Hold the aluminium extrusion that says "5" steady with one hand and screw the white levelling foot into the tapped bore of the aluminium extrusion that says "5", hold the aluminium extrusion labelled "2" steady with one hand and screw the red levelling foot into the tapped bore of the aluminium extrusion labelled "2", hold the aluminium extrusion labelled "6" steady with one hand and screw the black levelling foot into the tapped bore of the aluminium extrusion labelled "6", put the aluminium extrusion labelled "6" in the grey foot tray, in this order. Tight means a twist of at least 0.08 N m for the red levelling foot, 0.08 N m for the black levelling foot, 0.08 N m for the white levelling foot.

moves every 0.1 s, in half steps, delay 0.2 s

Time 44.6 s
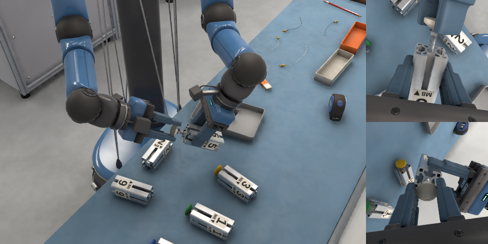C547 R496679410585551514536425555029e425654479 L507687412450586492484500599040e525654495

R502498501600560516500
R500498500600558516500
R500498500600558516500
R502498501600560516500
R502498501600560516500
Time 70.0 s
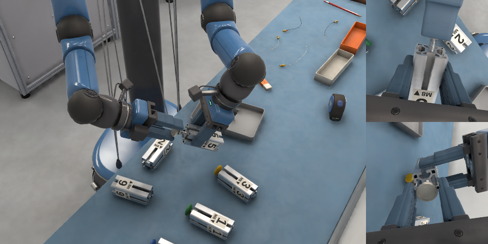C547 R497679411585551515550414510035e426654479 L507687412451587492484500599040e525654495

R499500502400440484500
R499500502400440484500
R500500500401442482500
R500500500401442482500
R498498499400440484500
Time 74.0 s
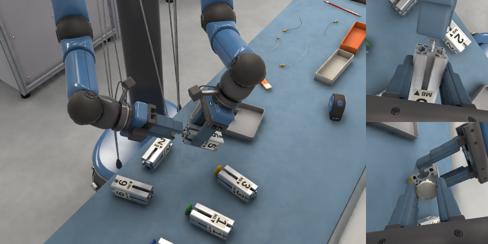C547 R497680411586550514552417481029e426654479 L507687412451587492484500599040e525654495

R501498503600558516500
R502498501600558516500
R500498500600558516500
R499498502600558516500
R499498502600558516500
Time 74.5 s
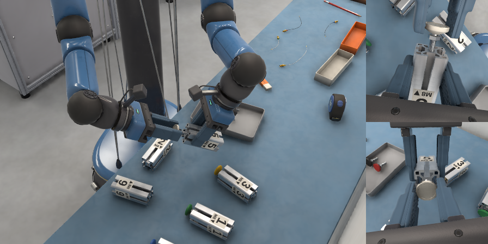C547 R497680411586549514519495402029e425654480 L507687412451587492484500599040e525654495

R500498500600558516500
R502498501600558516500
R502498501577546513500
R499500502537522506500
hold
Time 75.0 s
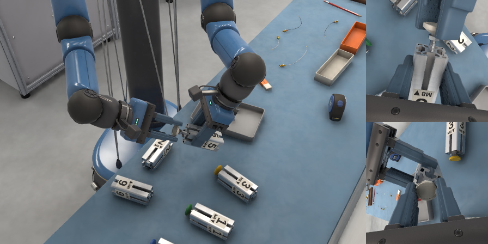C547 R497680411586550513466574443029e425655480 L507687412451587492484500599040e525654495

R500498500
hold
R500498500500500500506
hold
hold
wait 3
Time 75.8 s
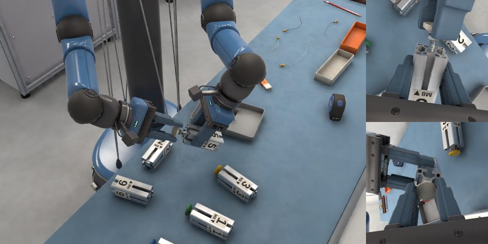C547 R497680411586550513462579452029e425655480 L507687412451587492484500599040e525654495

hold
hold
R499500502477486497500
R499500502436462489500
R501498503408446486500
R500498500400442484500
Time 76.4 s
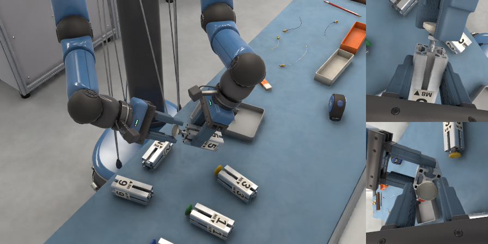C547 R497680411586550513468572438035e425655480 L507687412451587492484500599040e525654495

R499500502400442484500
R499500502401442482500
R501500503400440484500
R500498500400442484500
R500500500400442484500
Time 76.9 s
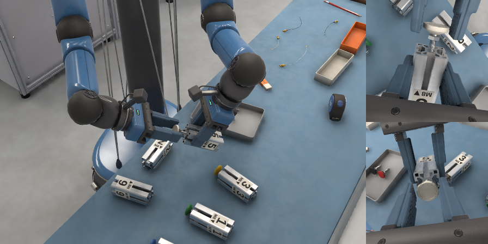C547 R497680411586549514522489403035e425654480 L507687412451587492484500599040e525654495

R499500502400440484500
R499500502398440483500
R500500500401442482500
R500500500400442484500
R499498502400440484500
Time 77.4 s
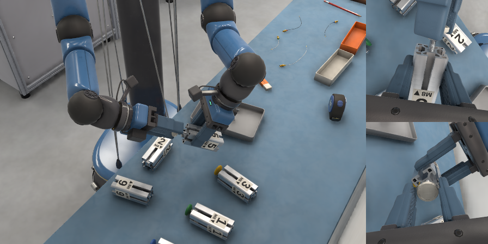C547 R497680411585550515552418477035e426654479 L507687412451587492484500599040e525654495

R499498502400440484500
R500500500400442484500
R500500500400442484500
R500500500400442484500
R499500502400442484500
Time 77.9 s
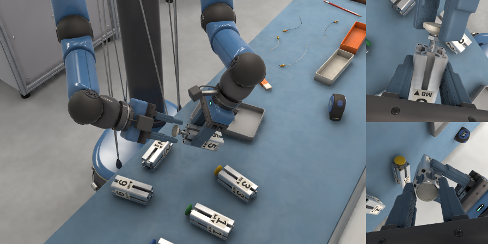C547 R497680411585551515523440576035e426654479 L507687412451587492484500599040e525654495

R499500502400440484500
R500498500400440484500
R500498500401442482500
R500500500401442482500
R500500500398442483500
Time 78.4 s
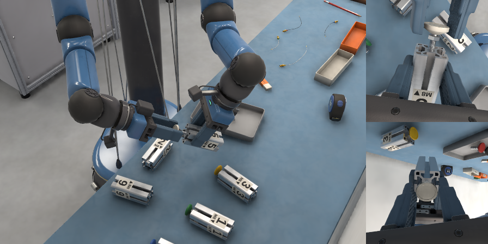C547 R497680411585551514467530590035e426654479 L507687412451587492484500599040e525654495

R500498500398442483500
R501498503400440484500
R499498502423454487500
R500500500463480494500
R500500500
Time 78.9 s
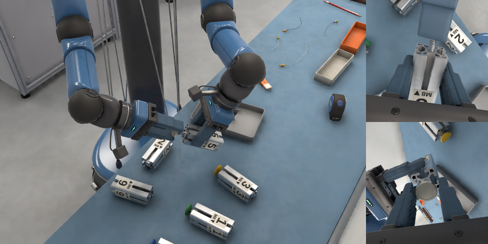C547 R497680411585550513449586504035e426655480 L507687412451587492484500599040e525654495

R499498502500500500500
R499498502
R500498500500500500492
hold
hold
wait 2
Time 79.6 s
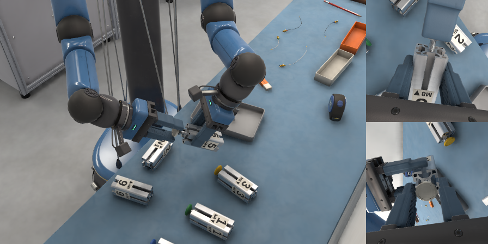C547 R497680411585550513450586494035e425655480 L507687412451587492484500599040e525654495

hold
R499500502523512503500
R499500502564536511500
R499500502591554516500
R499500502599558518500
R499500502600558516500
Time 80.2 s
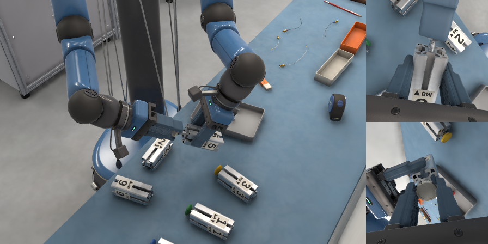C547 R497680411585550513448583520029e426655480 L507687412451587492484500599040e525654495

R500500500600558516500
R499500502600558516500
R499500502601558519500
R499500502601558519500
R501500503600560516500
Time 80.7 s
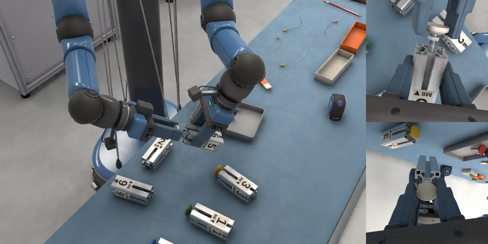C547 R497680411585551514476515596029e426654480 L507687412451587492484500599040e525654495

R501500503600558516500
R499500502600558516500
R499498502599558518500
R499500502602558517500
R502500501600558516500
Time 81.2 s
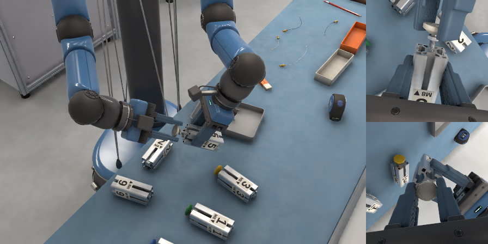C547 R497680411585550515531430564029e426654479 L507687412451587492484500599040e525654495

R501500503600558516500
R499498502602558517500
R499498502602558517500
R500498500599558518500
R501500503599558518500
